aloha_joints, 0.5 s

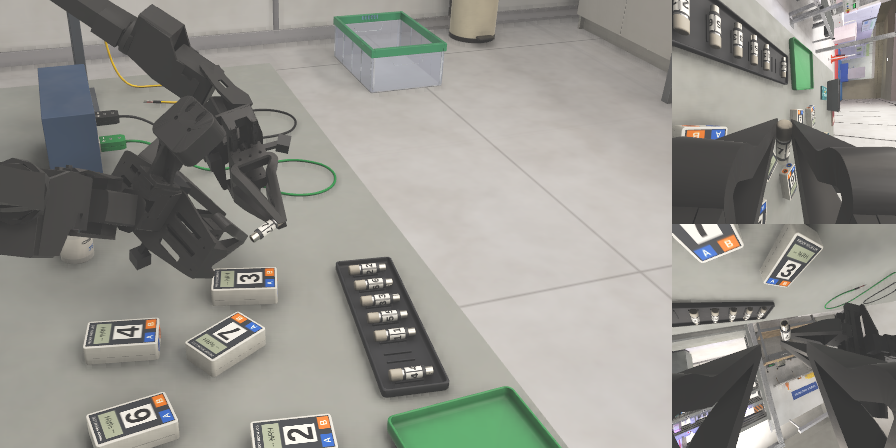R joints 65 18 104 -85 33 122, 393 -27 131, 78 39 -49, -30 92 24, 37. L joints 37 32 89 82 39 152, 456 8 106, 12 -88 -47, -16 -48 86, 10. Camera 193 -730 561, 36 78 -51, 91 -40 2
[0.652, 0.552, 1.548, 1.437, 0.680, 2.655, 0.16, 1.126, 0.322, 1.822, -1.492, 0.570, 2.130, 0.56]

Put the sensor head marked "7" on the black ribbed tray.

[0.652, 0.552, 1.547, 1.437, 0.680, 2.655, 0.01, 1.075, 0.441, 1.732, -1.627, 0.519, 2.212, 0.49]
